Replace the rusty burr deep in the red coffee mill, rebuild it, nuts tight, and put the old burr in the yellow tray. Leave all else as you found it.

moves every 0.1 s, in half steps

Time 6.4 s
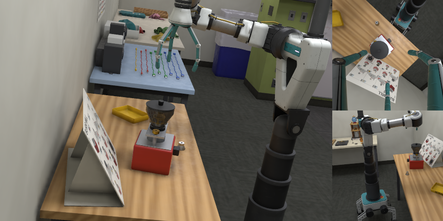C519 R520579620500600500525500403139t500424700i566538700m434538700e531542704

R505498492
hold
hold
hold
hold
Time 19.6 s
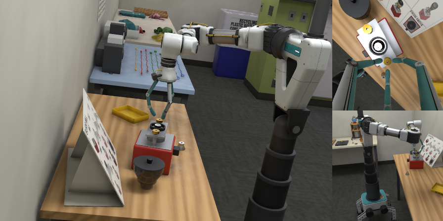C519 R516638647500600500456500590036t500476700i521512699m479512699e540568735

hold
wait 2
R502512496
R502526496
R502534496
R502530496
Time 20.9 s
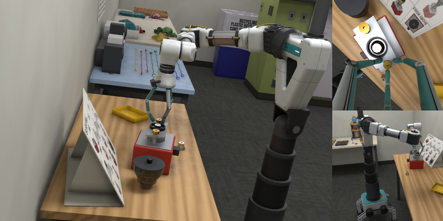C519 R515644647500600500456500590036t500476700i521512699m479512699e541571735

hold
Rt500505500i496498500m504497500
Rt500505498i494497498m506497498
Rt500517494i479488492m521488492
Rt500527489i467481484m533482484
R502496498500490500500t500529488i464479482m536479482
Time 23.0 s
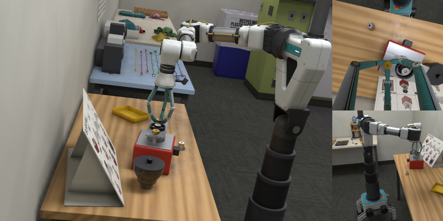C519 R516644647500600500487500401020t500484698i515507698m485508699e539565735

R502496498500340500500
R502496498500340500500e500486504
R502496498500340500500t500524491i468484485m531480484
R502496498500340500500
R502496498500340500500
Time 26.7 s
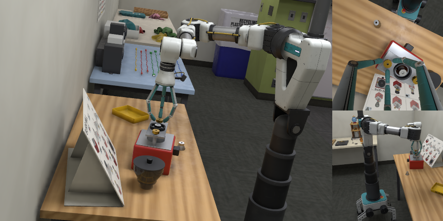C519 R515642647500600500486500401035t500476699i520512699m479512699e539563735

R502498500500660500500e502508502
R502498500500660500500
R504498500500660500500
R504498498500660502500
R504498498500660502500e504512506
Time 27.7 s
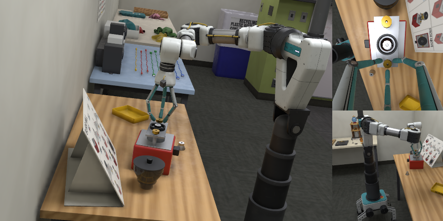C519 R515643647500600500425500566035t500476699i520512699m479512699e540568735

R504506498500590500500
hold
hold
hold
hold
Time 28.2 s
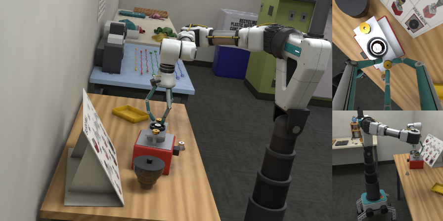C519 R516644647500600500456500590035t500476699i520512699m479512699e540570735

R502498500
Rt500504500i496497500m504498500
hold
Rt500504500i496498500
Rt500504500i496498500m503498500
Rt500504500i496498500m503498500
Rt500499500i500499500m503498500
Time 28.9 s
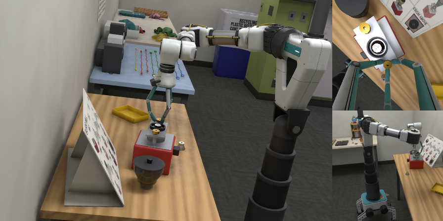C519 R515644647500600500456500590025t500481699i516509700m484509699e540570735

Rt500503499i496497498m504498499
Rt500510497i488493495m511494496
Rt500515495i481490493m517491493
Rt500512496i485492495m513493495
R502498498500474502500
R502498498500428500500t500510497e498486500
R502496498500384500500
R502496498500356500500
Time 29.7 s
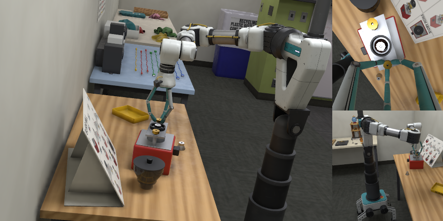C519 R515644647500600500433500574022t500483699i514509699m484508699e540569735

R502496500500344500500i487490495m515494495
R502498500500340500500e500486506
R502498500500340500500t500512496i485488494m517494494
R502498498500340500500t500513496i483487493m519493493
R502498498500338500500t500515495i481486492m521491492
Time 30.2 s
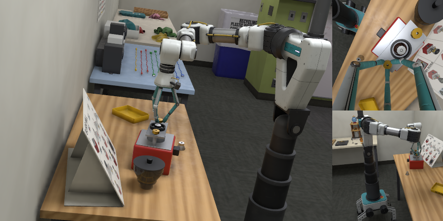C519 R515644647500600500402500478022t500483699i514509699m485508699e540566735

R502498498500338500500e498484500
R502498498500338500500i480487492m520492493
R502498498500338500500
R502498498500338500500
R502498498500340500500e500488504
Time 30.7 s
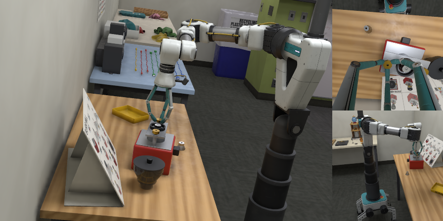C519 R515644647500600500474500403021t500483698i514508699m485508698e539564735

R504498498500340500500
R504498498500340500500
R504498498500338500500e500486504
R502498498500338500500
R504498498500338500500
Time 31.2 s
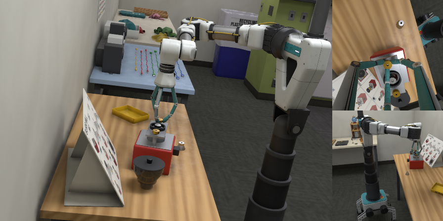C519 R515644647500600500573500432021t500483698i514509699m485508699e539561735

R502498498500338500500
R502498500500338500500e500488502
R502498500500338500500
R504498500500340502500
R504498500500340500500i480485491m521492492
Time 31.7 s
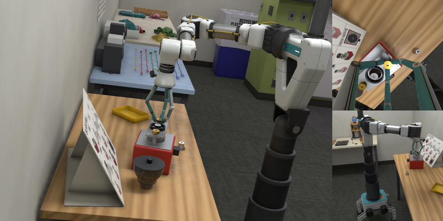C519 R515644647501600500595499533021t500483698i514509699m485508699e539559734

R502498500500364500500e500488502
R502498500500410500500
hold
hold
hold
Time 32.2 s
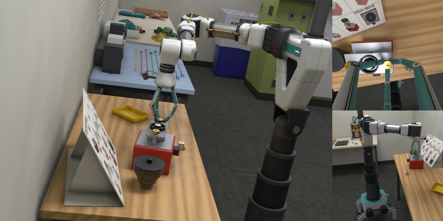C519 R516644647500600500559500580021t500483698i515508699m485508699e539558734

hold
hold
R502498500500502500500t500507498i490493496m511496497
R502498500500504500500t500501500i500500501m500500501
R502498498500506500500t500499500i501500500m499500500
R502498498500514500500t500499500i501501500m499501500
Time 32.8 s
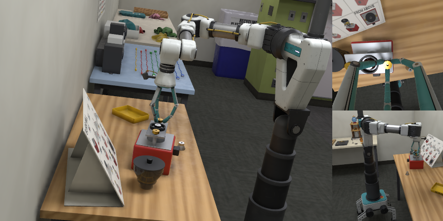C519 R515644647500600500561500579025t500481699i516509700m483509699e539558734

R502494500500552500500t500498499i502501499m499501499
R502488500500596502500t500498500i502501500m498501500
R502486500500632502500t500497500i502501500m498501500
R504488498500650502500t500499500i503502500m498501500e502506504
R504492498500658500500t500498500m498501500e502506504
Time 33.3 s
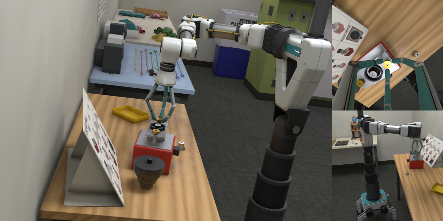C519 R515642647500600500598500522031t500478698i519511699m481511699e539559735

R502494498500660500500t500499501m498501500e502506504
R502496498500660500500t500498501
R502498498500660500500
R504500498500660500500e502510502
R504498498500660500500
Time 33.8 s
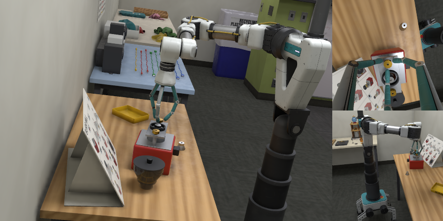C519 R515642647500600500565500424035t500476699i520512699m479511699e539561735

R504498498500660500500
R502498498500660500500e502508504
R502498500500660500500
R502498500500660500500
R502498498500660500500
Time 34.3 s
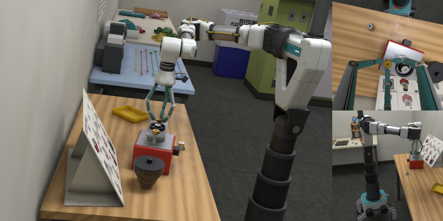C519 R515642647500600500464500407035t500476699i520512699m479511699e539562735

R504498498500660500500e502510502
R502498498500660500500
R502496498500660500500
R502496498500660500500
R502498500500660500500e504510506
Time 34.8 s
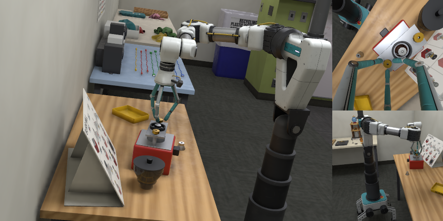C519 R515642647500600500401500487035t500476699i520512699m479511699e540565735

R502500500502660500500
R502502498502660502500
R504506498500660502500
R504510498500652502500e504516504
R504508500500612500500
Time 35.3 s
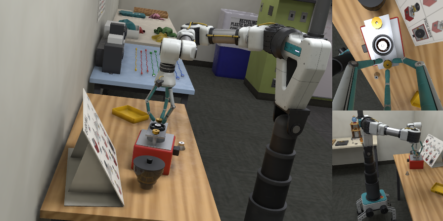C519 R515643647500600500440500580035t500476699i520512699m479511699e540568735

R502504500500566500500
hold
hold
hold
hold
Rt500503500i498499500m502499500
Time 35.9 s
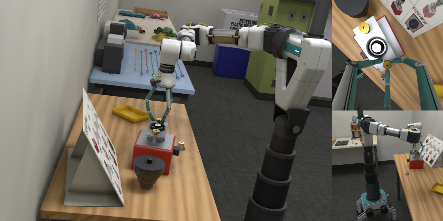C519 R515644647500600500456500590035t500476699i520512699m479511699e540568735

Rt500505500i496498500m504498500
Rt500505500
Rt500505500i497498500m504498500
Rt500501500i497498500m503498500
Ri496498501m503498501
Rt500504499i497498499m503498499
Rt500511497i489494496m511494496
Rt500517494i482489492m518490492
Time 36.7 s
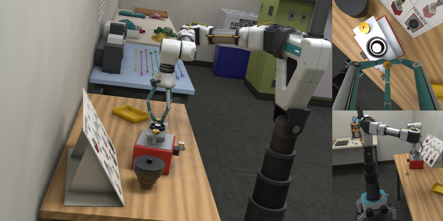C519 R515644647500600500456500590022t500483699i514509699m485509699e540568735

Rt500518494i481488492m520489492
R502496498500492500500t500517494m519488492
R502496500500452500500
R502496500500406500500i482487492m518488492
R502496500500368500500
R502496500500348500500e498482502
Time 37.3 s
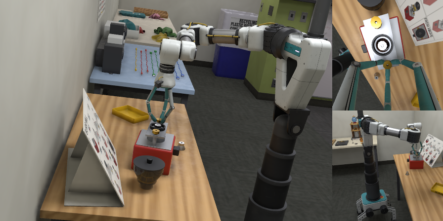C519 R515644647500600500426500568021t500483699i514509699m486508699e540568735

R502496500500342500500
R502496498500340500500
R504496500500338500500
R504496500500338500500e500486504
R502496500500338500500
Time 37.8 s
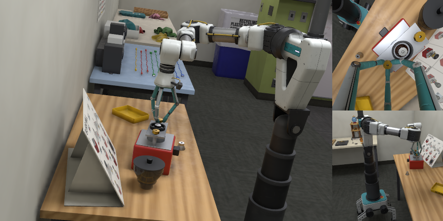C519 R515644647500600500405500468021t500483699i514509699m486509699e540565735

R502496500500340500500t500516495i482486492m518487492
R502496500500340500500
R502496500500338500500e500486504
R502496500500338500500
R502496500500338500500
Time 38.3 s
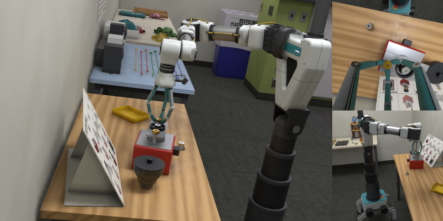C519 R515644647500600500484500401021t500483699i514509699m486509699e539562735

R502496500502338500500
R502496500502338500500i483485492e498488498
R502496500500338500500
R502496500500340500500
R502496500500340500500e500484504
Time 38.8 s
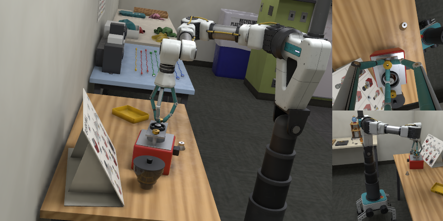C519 R516644647500600500580500440021t500483699i514509699m486509699e539561735

R502496500500340500500
R502496500500338500500
R502496500500338500500
R502496500500338500500e500488502
R502496498500346500500
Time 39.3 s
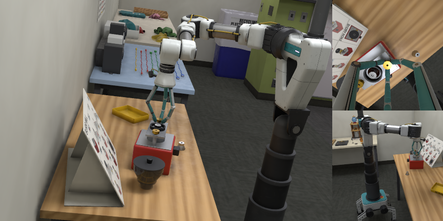C519 R516644647500600500591499542021t500483699i514509699m485508699e539559735

R502496498500386500500
hold
Rt500516495i484484492
hold
hold
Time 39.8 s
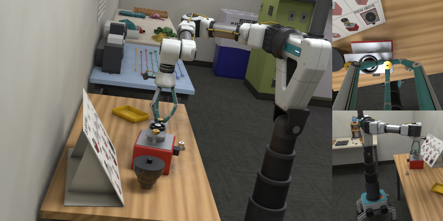C519 R516644647501600500559499580021t500483699i514509699m486508699e539557734

hold
Rt500512496i487488494m513490494
R502496498500504502500t500504499i496496498m505497498
Rt500499500i501500500m499500500
R502494498500514500500t500499500i501500500m499501500
R502490498500552500500t500498500i501500500m499500500
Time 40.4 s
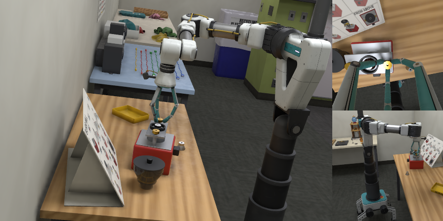C519 R515644647500600500563500578025t500481699i516510699m484510699e539557734

R502488498500598500500t500498500i502501500m499500500
R504488498500634500500t500496500i503502500m497501500e502502504
R504490498500650500500e502498506
R504492498500656500500i502501500
R504496498500658500500t500499500m499501500
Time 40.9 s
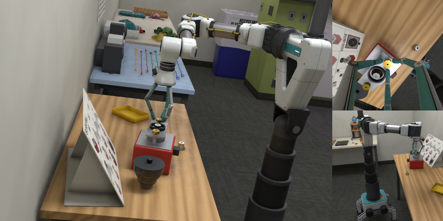C519 R515642647500600500600500500033t500477699i519511699m481511699e539557735

R504496498500660500500i501500500m499501500
R502498500502660500500
R502498500502660500500e502508504
R502498500502660500500
R502498498500660502500i501501500
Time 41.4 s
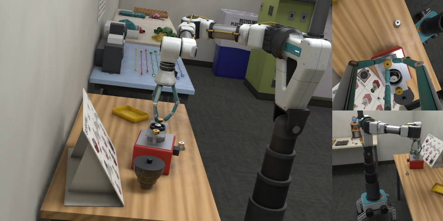C519 R515642647500600500548500412034t500476699i520511699m480512699e539560735

R504498498500660502500
R504498498500660502500e502508504
R502498498500660500500
R502498498500660500500
R502498498500660500500
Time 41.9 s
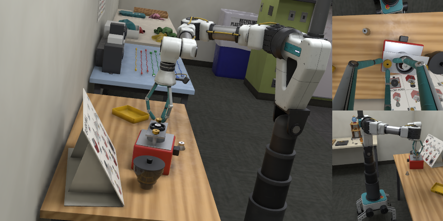C519 R515642647500600500446500416035t500476699i521512699m480512699e539561735

R502498500500660500500e505510508
R502496500500660500500
R502496500500660502500
R504498498500660502500e502508502
R504500498500660502500
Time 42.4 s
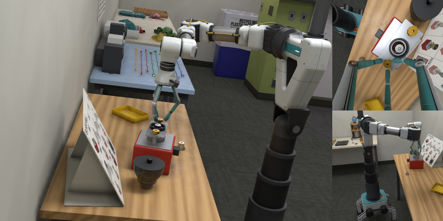C519 R515642647500600500400500508035t500476699i521512699m480512699e539564735

R504502498500660500500
R502506498500660500500
R502508500500654500500e504516504
R502508498500614502500
hold
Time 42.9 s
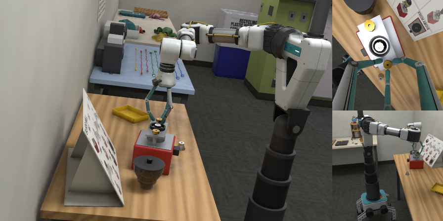C519 R515644647500600500450500587035t500476699i521512699m480512699e540566735

hold
R502498498500508500500
hold
hold
Rt500502500i498499500m502499500
Rt500505500i496498500m504498500
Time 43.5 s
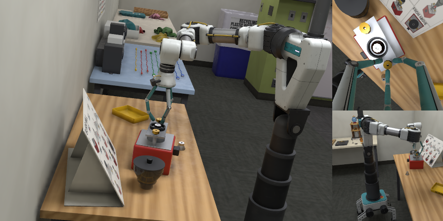C519 R515644647500600500456500590034t500477699i521512699m480512699e540567735

Ri496498500m504498500
Rt500504500i496497500m504498500
Rt500505500i496497500m504498500
Rt500499500i496498500m504497500
Rt500503499i496498499m503498499
Rt500509497i489494496m511493496
Rt500516494i482489492m518489492
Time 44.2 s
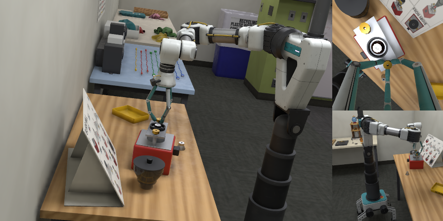C519 R515644647500600500456500590023t500482699i515509699m485509699e540567735

Rt500517494i480488491m521488491
R504498500500492500500
R504496500500452500500i481489492
R504496500500406500500
R502496500500368500500t500510497i486494495m514491495e500488504
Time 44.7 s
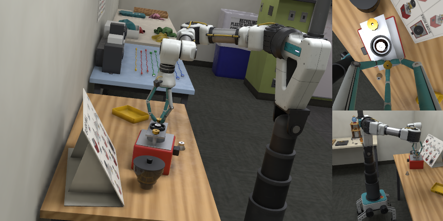C519 R516644647500600500433500574021t500483699i515508699m485509699e540567735

R502496500500348500500t500512497i484492495m516490494
R502496500500342500500t500510497i486494495m514491494
R502496500500340500500t500511497i486493495m516491494e500486506
R502496500500340500500t500513496i484491494m518491493
R502496500500338500500t500515495i482490493m520490492
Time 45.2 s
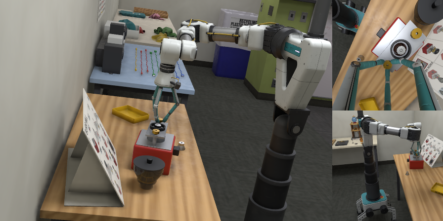C519 R516644647500600500402500478022t500483699i515508699m485509699e539564735

R502496500500338500500t500516494i481490492m521489491e500486504
R502496500500338500500t500516495i480490492
R502496498500338500500
R502496498500340500500e498484498
R502496498500340500500
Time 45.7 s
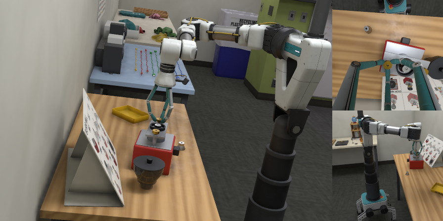C519 R516644647500600500473500404021t500483699i515508699m485509699e539562735

R502496498500338500500
R502496498500338500500
R502496498500338500500e500488502
R502496498500338500500
R502496498500338500500
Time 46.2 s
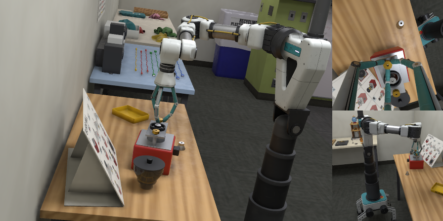C519 R515644647500600500573500432021t500483699i515508699m485509699e539559735

R504496498500338500500
R504496498500340500500e500488502
R504496498500340500500t500515495i480491492m520487491
R504496498500340500500
R504496498500338500500
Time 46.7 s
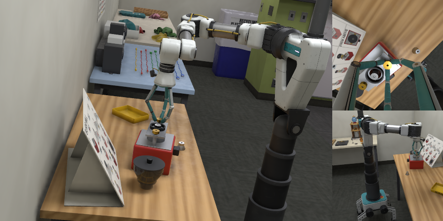C519 R515644647501600500595499532021t500483699i514508699m485508699e539558734

R504496498500346500500e500492500
R504496498500386500500
hold
R504496498500472502500
hold
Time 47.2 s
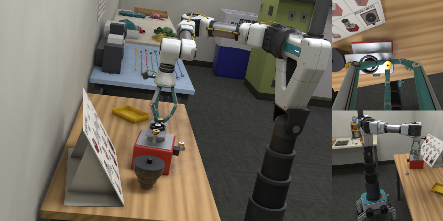C519 R515644647500600500560500580021t500483699i514508699m485509699e538556734

hold
hold
R504496500500502500500t500511497i485493495m516491494
R504496500500504500500t500504499i495497498m506497498
R504496498500506500500t500499500i501500500m499500500
R504496498500514500500t500499500i501501500m499500500
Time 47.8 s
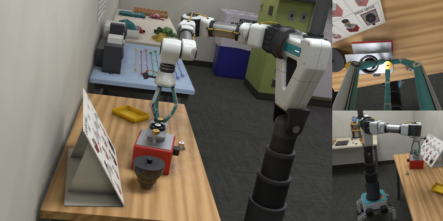C519 R515643647500600500561500579025t500481699i516509699m484509699e539557734

R504492498500552500500t500499500i501501500m498501500
R502488500500596500500t500498500i501501500m498501500e502498506
R502486500500634500500t500497500i502502500m497502500e502498506
R502488500500652500500
R502492498500658500500t500498500i502502500m498501500
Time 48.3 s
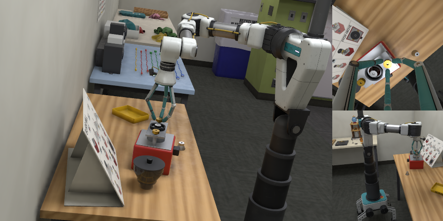C519 R515642647500600500598500521032t500478699i519511699m480511699e539556735

R502496498500658500500i502501500
R502496498500660500500t500498500e502508504
R502498500500660500500
R502498500500660500500
R504498500502660500500e502510504
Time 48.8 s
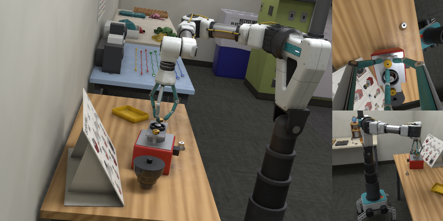C519 R515642647500600500565500424035t500476699i521512700m480512699e539558735

R504498498502660500500
R502498498500660500500e502506504
R502498498500660500500
R502498498500660502500
R504498498500660500500e502508504
